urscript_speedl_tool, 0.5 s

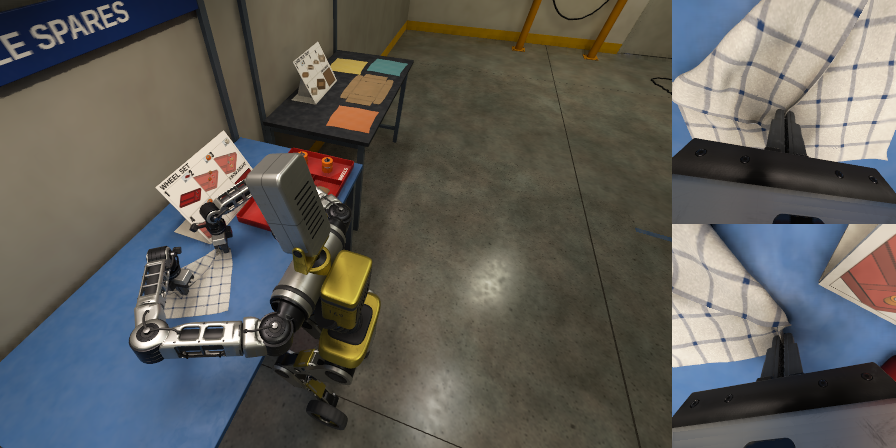R -444 991 769, 0 100 0, -28 0 96, 4. L -548 989 576, 0 100 0, 98 0 -18, 2. Base. Camera 1005, 0 74 68, 100 0 0

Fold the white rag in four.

speedl(in_tool([0.001, -0.009, -0.012, 0.00, 0.00, 0.01]), a=5) # right
rq_move(242) # right
speedl(in_tool([-0.002, -0.002, -0.005, 0.00, 0.00, 0.05]), a=5) # left
rq_move(243) # left
set_base([0.000, 0.000, 0.000])
